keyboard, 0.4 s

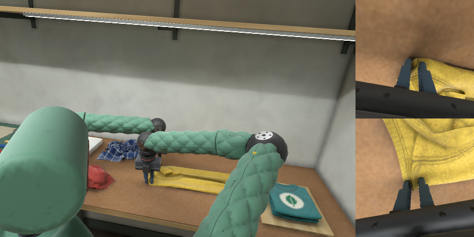R -85 664 936, 6 100 7, 99 -6 -12, 16. L -61 665 1076, 4 99 -9, 99 -5 -12, 15. Base. Camera 680, 3 35 94, 100 -7 0

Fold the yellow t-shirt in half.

R> d5 s1 x16 L> d5 s1 x15
